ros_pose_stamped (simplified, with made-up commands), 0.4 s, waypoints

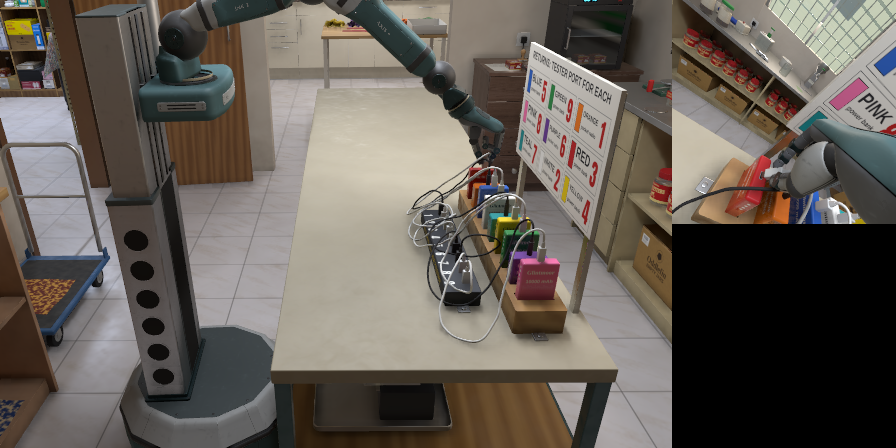R 786 -134 156, 7 1 -100, 97 -24 6, 0, tips 14 36 125, 20 57 126, 7 45 63. Base. Camera 371 -1413 639, 3 89 -45, 100 -4 -1
pose: {position: {x: 0.7861, y: -0.1341, z: 0.1560}, orientation: {x: 0.785, y: 0.618, z: 0.030, w: 0.017}}
gripper: {position: 0.0000}
thumb: {thumb_x: 0.0140, thumb_y: 0.0362, thumb_z: 0.1246}
index: {index_x: 0.0198, index_y: 0.0571, index_z: 0.1264}
middle: {middle_x: 0.0068, middle_y: 0.0450, middle_z: 0.0630}
base: {forward: 0.0000, left: 0.0000, turn_left: 0.000}

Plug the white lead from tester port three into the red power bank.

pose: {position: {x: 0.7851, y: -0.1371, z: 0.1570}, orientation: {x: 0.785, y: 0.619, z: 0.031, w: 0.016}}
thumb: {thumb_x: 0.0166, thumb_y: 0.0547, thumb_z: 0.1179}
index: {index_x: 0.0194, index_y: 0.0384, index_z: 0.1189}
middle: {middle_x: 0.0068, middle_y: 0.0452, middle_z: 0.0636}
base: {forward: 0.0001, left: 0.0000, turn_left: 0.000}
